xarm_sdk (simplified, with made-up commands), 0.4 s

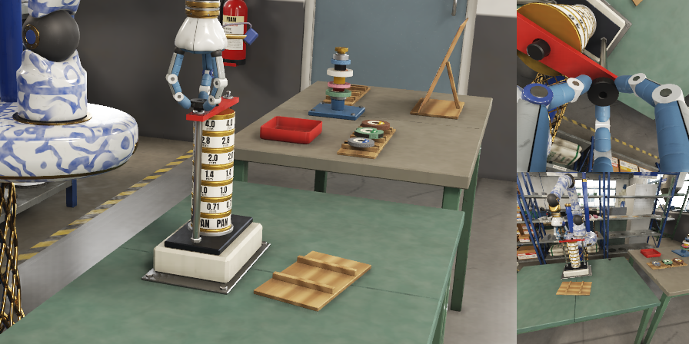R 369 -242 1077, -1 0 -100, -24 -97 0, 28, tips 0 -22 147, 19 12 146, -19 10 146. Base. Camera 427 -1748 1384, 3 96 -28, 100 -2 4
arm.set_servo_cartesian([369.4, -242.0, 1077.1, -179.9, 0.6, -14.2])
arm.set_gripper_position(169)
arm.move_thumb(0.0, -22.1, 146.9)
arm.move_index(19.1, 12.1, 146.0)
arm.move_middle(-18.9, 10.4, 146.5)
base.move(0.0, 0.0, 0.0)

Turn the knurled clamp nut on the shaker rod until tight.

arm.set_servo_cartesian([370.7, -241.2, 1076.8, -180.6, 0.1, -68.9])
arm.set_gripper_position(80)
arm.move_thumb(0.0, -8.2, 141.2)
arm.move_index(7.1, 2.6, 140.0)
arm.move_middle(-5.1, 0.3, 138.5)
base.move(0.1, 0.0, 0.0)
